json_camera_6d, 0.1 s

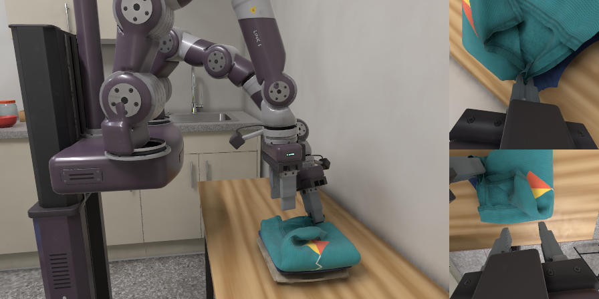R 121 101 662, 8 96 26, 20 24 -95, 50. L 228 170 790, 21 96 -21, -36 27 89, 5. Base. Camera 421, -1 -97 -23
{"right": {"position": [0.121, 0.101, 0.662], "rotation": [0.977, -0.124, 0.171, 0.197, 0.243, -0.950], "gripper": 0.050}, "left": {"position": [0.228, 0.170, 0.790], "rotation": [-0.908, 0.111, -0.403, -0.362, 0.275, 0.891], "gripper": 0.005}, "base": [0.000, 0.000, 0.000]}

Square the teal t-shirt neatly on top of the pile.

{"right": {"position": [0.140, 0.106, 0.659], "rotation": [0.942, -0.140, 0.306, 0.331, 0.222, -0.917], "gripper": 0.050}, "left": {"position": [0.228, 0.169, 0.790], "rotation": [-0.908, 0.110, -0.403, -0.362, 0.276, 0.890], "gripper": 0.000}, "base": [0.000, 0.000, 0.000]}
